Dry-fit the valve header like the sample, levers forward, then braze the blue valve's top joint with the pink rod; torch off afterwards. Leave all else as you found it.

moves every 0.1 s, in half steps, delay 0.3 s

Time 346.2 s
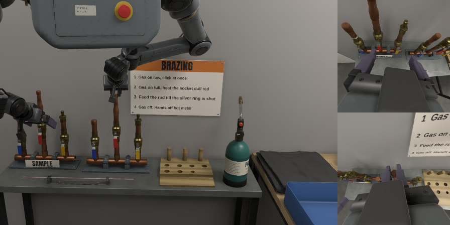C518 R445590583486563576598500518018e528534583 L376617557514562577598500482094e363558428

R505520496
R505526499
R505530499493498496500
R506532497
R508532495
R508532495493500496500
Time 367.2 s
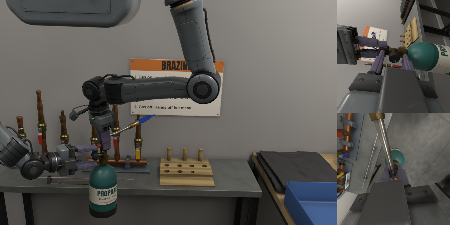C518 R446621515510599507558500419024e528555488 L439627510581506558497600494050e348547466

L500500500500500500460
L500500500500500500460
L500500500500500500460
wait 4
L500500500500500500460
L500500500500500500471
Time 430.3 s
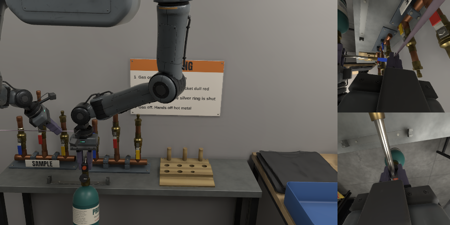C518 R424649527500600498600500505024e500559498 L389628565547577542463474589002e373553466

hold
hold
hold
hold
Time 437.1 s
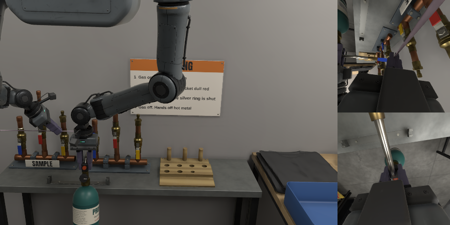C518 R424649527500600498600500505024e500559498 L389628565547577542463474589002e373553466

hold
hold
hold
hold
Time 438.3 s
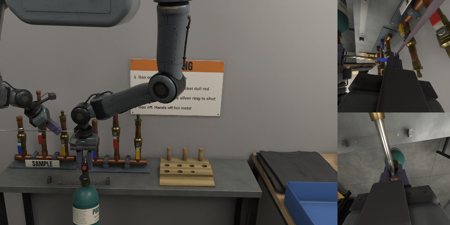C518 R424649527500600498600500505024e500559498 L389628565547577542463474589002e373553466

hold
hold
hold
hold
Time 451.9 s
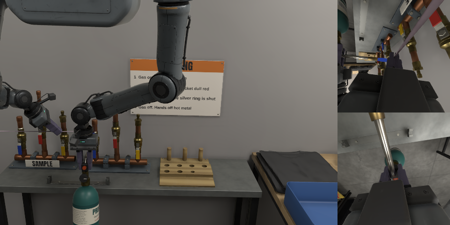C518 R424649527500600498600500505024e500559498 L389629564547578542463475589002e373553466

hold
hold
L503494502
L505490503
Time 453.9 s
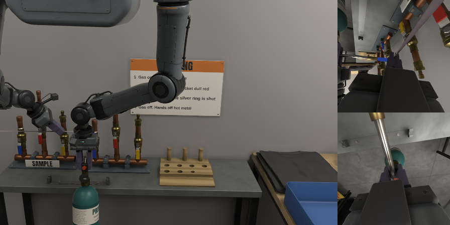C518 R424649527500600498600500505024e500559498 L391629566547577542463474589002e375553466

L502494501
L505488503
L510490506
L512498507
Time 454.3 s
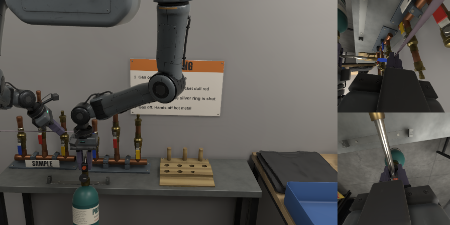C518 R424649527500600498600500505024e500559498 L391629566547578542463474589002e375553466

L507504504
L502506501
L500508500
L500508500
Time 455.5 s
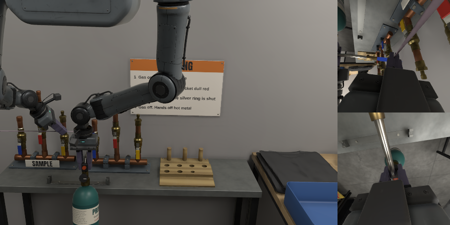C518 R424649527500600498600500505024e500559498 L393629567547577542462474589002e376553467

hold
hold
L503492502
L507488504
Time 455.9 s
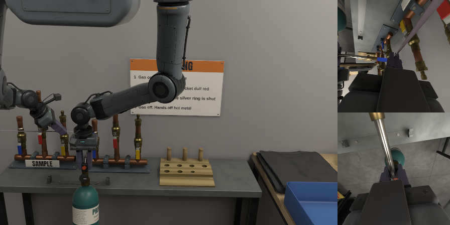C518 R424649527500600498600500505024e500559498 L393629567547578542463475589002e376554467

L510492506
L510498506
L507504504
L502508501
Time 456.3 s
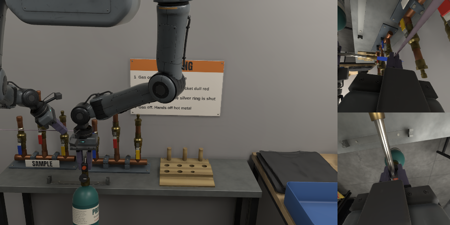C518 R424649527500600498600500505024e500559498 L394628567547578542463475589002e377553467

L500508500
L499506502
L499504502
hold
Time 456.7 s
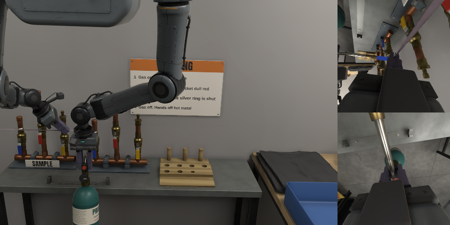C518 R424649527500600498600500505024e500559498 L395629568547578542463475589002e377554467

hold
hold
hold
hold
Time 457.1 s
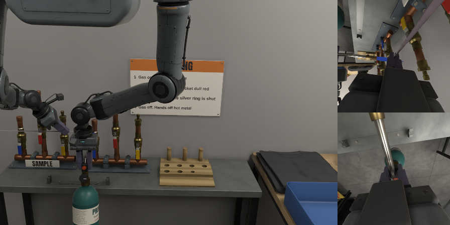C518 R424649527500600498600500505024e500559498 L395630568548577542463474589002e377554468

hold
hold
hold
hold
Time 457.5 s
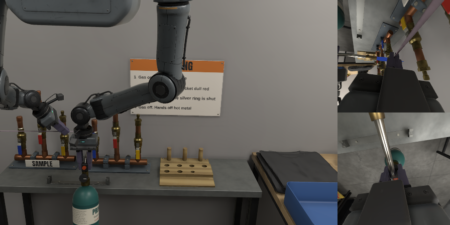C518 R424649527500600498600500505024e500559498 L395630568547577542463474589002e377554468

hold
L503492502
L508488502
L511492504
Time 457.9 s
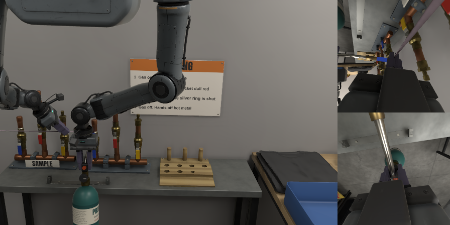C518 R424649527500600498600500505024e500559498 L395630568547578542463474589002e377554467

L510500506
L507504504
L503506502
L500506500
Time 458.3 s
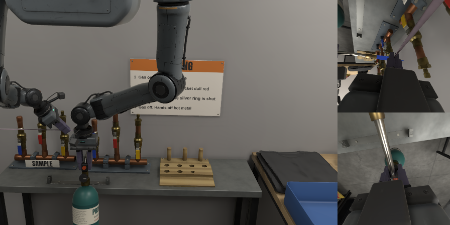C518 R424649527500600498600500505024e500559498 L397628568547578542463474589002e378554468

L499506502
L499506502
L500502500
hold
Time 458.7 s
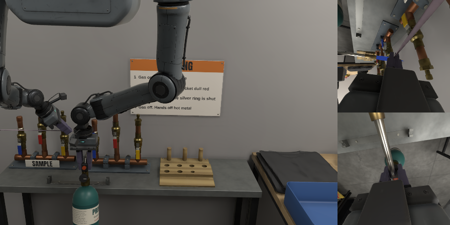C518 R424649527500600498600500505024e500559498 L398629569547578542463474589002e378554468

hold
hold
hold
hold
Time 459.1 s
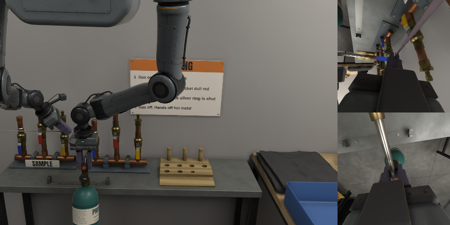C518 R424649527500600498600500505024e500559498 L398630569547577542463474589002e378554468

hold
hold
hold
hold
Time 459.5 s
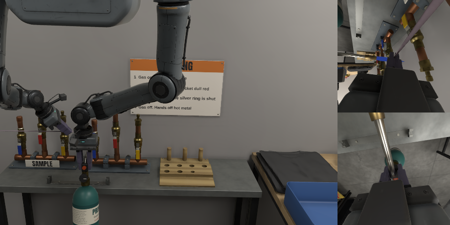C518 R424649527500600498600500505024e500559498 L398630569547578542463475589002e378554468

L503494502
L507488504
L510492506
L510500506
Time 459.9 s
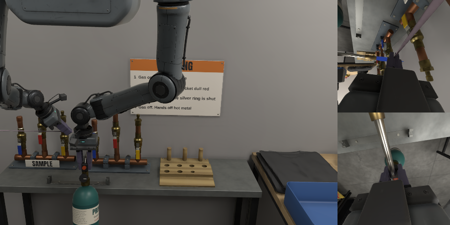C518 R424649527500600498600500505024e500559498 L398630569547578542463474589002e378554468

L507504504
L502506501
L500508500
L500508500
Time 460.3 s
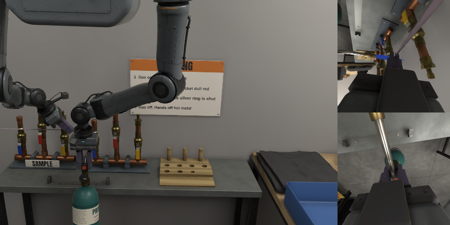C518 R424649527500600498600500505024e500559498 L400629570547578542463474589002e379554468

hold
hold
hold
hold
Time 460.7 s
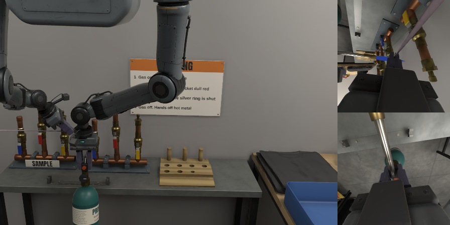C518 R424649527500600498600500505024e500559498 L400630570547577542463474589002e379554469

hold
hold
hold
hold
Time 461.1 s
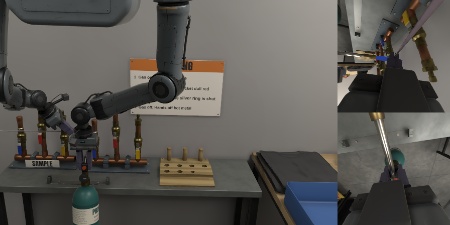C518 R424649527500600498600500505024e500559498 L400630570547578542463475589002e379554469

hold
hold
hold
R501496482
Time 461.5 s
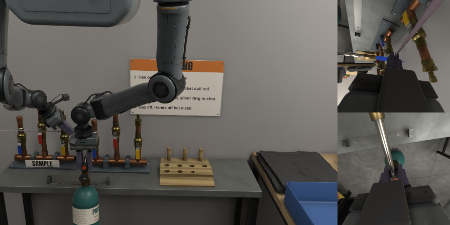C518 R424649527500600498600500505024e500559498 L400630570547578542463474589002e379554469

R501498463
R503500439496502500500
R506496427496506500500 L501502498500502500500
R515486428497516498500 L517514487498506496500
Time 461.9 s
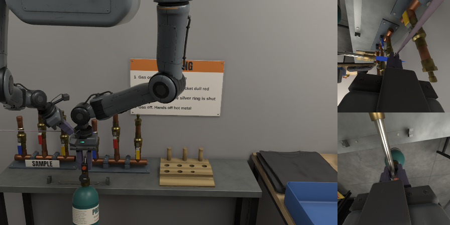C518 R424650525500600499600500505024e501559497 L400630570547578542463474589002e379554469

R525472443498528496500 L537528473492512493500
R528462472499534497500 L558544460490520489500
R526458499501536498500 L572554452487524487500
R525456512504536498500 L576558450485526486500
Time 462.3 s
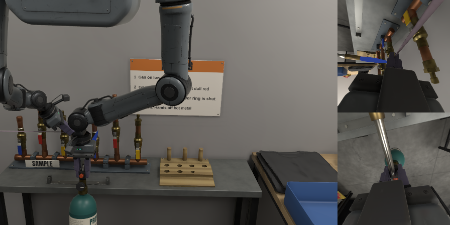C518 R426649511501600499600499495024e508559490 L403633568550577539465477591002e379555470

R526456511504536498500 L577560448485528486500
R528456512501536498500 L573566448487526487500
R524456510501536498500 L566570451487524487500
R524456510503536499500 L554576460490520489500
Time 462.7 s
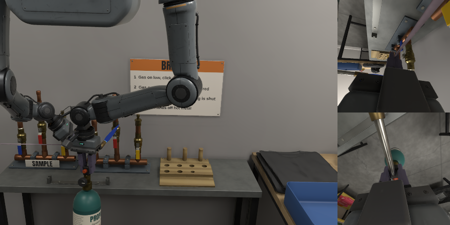C518 R433640510503600503595498468024e516558487 L418645557563575521481489598002e379557478

R526456511503536499500 L540578472492514493500
R526456511501536498500 L522562483495508497500
R525458508501534498500 L508546491
R521460508503530499500 L499536495
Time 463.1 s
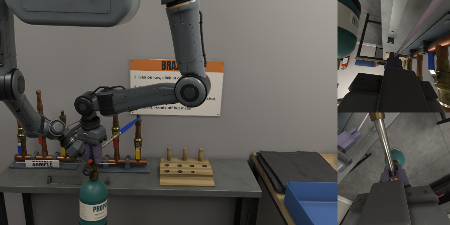C518 R439631512506600505582498443024e521557486 L432661547572570503497498600002e379559495

R519466507503526499500 L498528499500500500528
R515474506501520498500 L499516502
R507480504500514500500
R502486501
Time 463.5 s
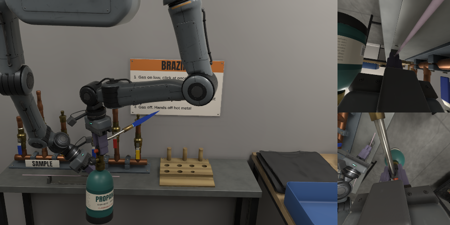C518 R444623514509599505565498424024e526556486 L434671545572569501499499600002e379559508

hold
R500494500502500501500
hold
hold
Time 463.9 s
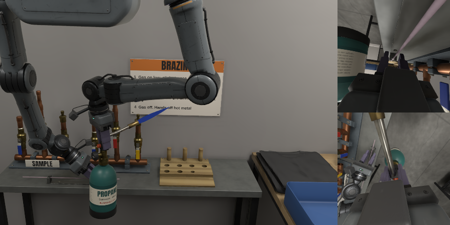C518 R446621515510599505558498419024e527556486 L434672546572569501500499600030e379559509

hold
hold
R498494499502500501500
R500494500 L500490500
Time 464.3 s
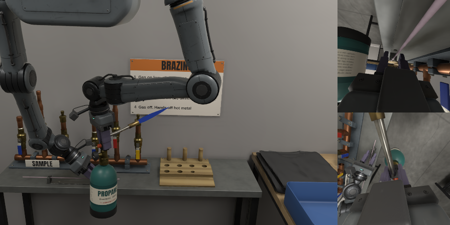C518 R446621515510599506558499419024e527555487 L434672546572569501500499600030e379559509

L500468500
L495456492509502501500
L489458484524504503500
L485464477533508503500
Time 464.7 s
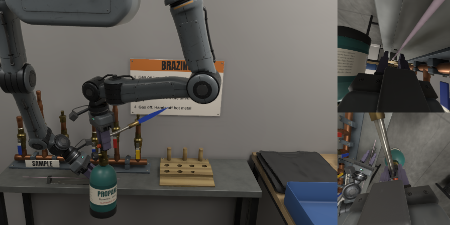C518 R446621515510599507558500419024e528555488 L434670546572569501500499600030e379559503

L484468476536508502500
L483472478536508502500
L484476476536508502500
L485476477537508503500
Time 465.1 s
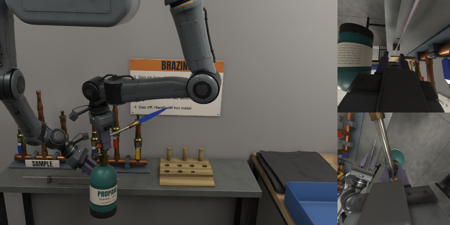C518 R446621515510599507558500419024e528555488 L431661542571570510504481598030e377558482

L484476476537508503500
L484474476536508502500
L485474477536508502500e478480455
L488474477536508502500
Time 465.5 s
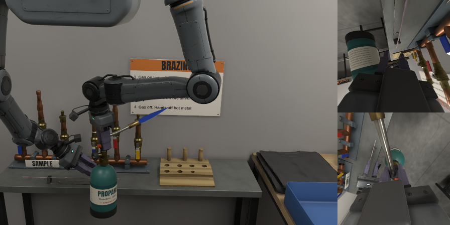C518 R446621515510599507558500419024e528555488 L428656537570567525511455589030e374554468

L489474475536508502500
L493474473536506502520
L497476473536506502500
L500476472536508502500
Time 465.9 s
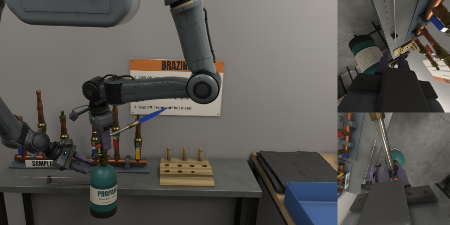C518 R446621515510599507558500419024e528555488 L424650531571559538518433572030e370549458

L502474473537508503500
L503474472537508503500
L508474470536508502500
L508474470536508502500
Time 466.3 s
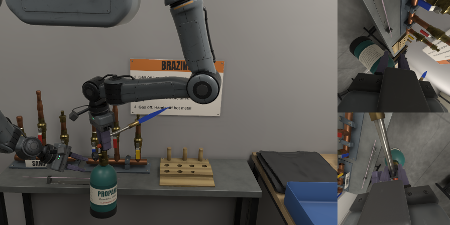C518 R446621515510599507558500419024e528555488 L424644525572549549523416550043e368545452

L510474471536508502500
L511474469536508502500
L510474467536508502500
L510474467536508502500
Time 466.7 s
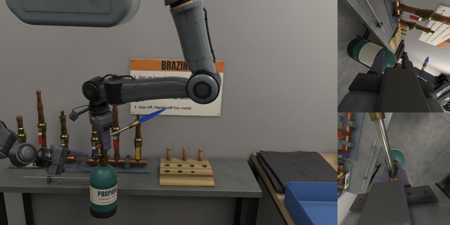C518 R446621515510599507558500419024e528555488 L425638518574536556527407523050e365543450

L511474469536508502500
L511474469536508502500
L512474468536508502500
L510478471530508504500
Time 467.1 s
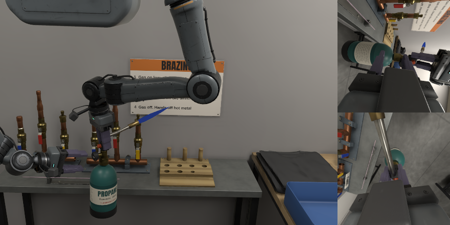C518 R446621515510599507558500419024e528555488 L428633511577521560530405495050e361543450

L508484479524506503500
L504490489515504502500
hold
hold
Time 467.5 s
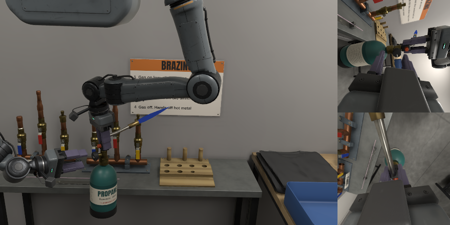C518 R446621515510599507558500419024e528555488 L430627504580508559531410470050e357543453

L500500500
hold
L505500503501500498500
L514500511
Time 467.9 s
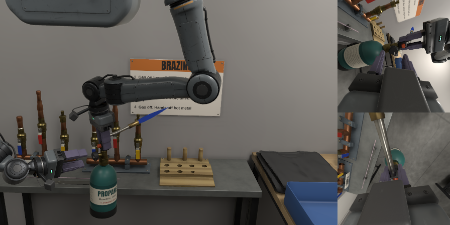C518 R446621515510599507558500419024e528555488 L430626503581506558532412465050e356543453

L526500520
L530502524
L530502524502498501500
L527500521
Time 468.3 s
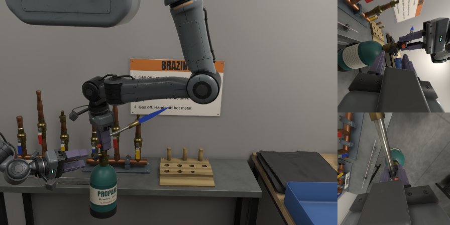C518 R446621515510599507558500419024e528555488 L432626505581505558531412465050e358545454

L519500511
L508500507
hold
hold
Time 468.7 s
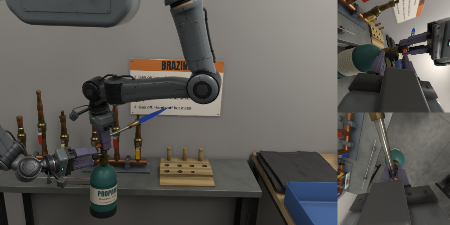C518 R446621515510599507558500419024e528555488 L439627510581505559531412465050e362546455

L500500500501500498460
L500500500501500498460
L500500500500500500460
hold
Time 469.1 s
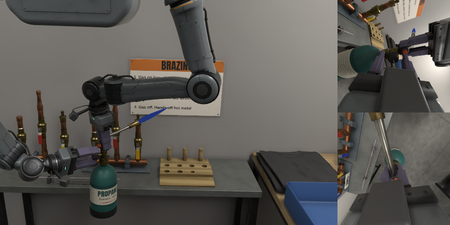C518 R446621515510599507558500419024e528555488 L439627510581505559531412464050e362547456

L500500500500500500465
hold
hold
hold
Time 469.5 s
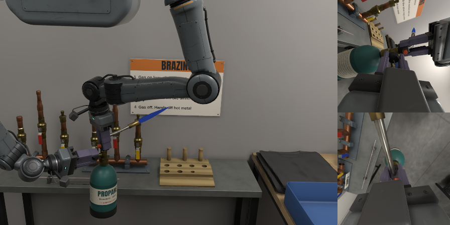C518 R446621515510599507558500419024e528555488 L439627510581505559531412464028e362547456

hold
hold
hold
L500498500536502526500
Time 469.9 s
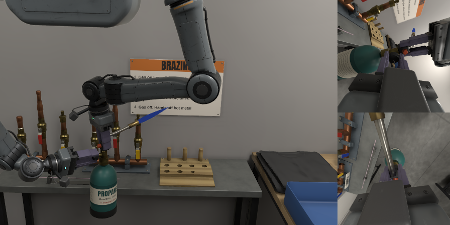C518 R446621515510599507558500419024e528555488 L439627510581505559531412464028e362547456

L500498500572506554500
L500500500585506561500
L500500500585506561500
L500500500586506562500
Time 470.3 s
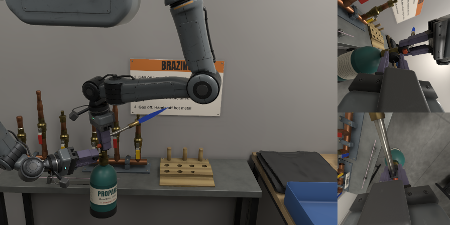C518 R446621515510599507558500419024e528555488 L439627510581505559542425448028e359546456

L500500500585506564500
L500500500585504564500
L500500500585504561500
L500500500585506561500
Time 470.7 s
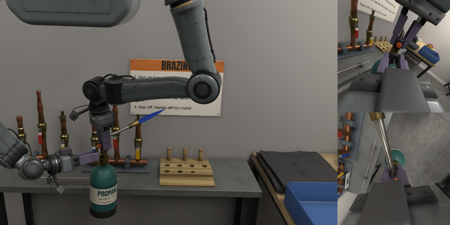C518 R446621515509599507558500419024e528555488 L439627510581504559559497419028e354546459

L499500502585506561500
L500500500586504562500
L500500500586504562500
L500500500585504561500
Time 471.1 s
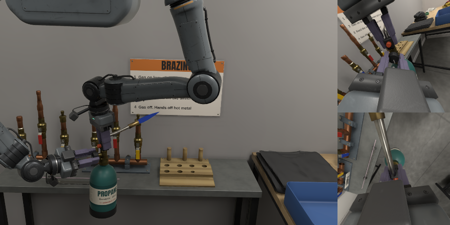C518 R446621515509599507558500419024e528555488 L439627510581505558539570440028e350547463

L499500502585504561500
L499500502586504562500
L500498500579504558522
L500498500549502536500
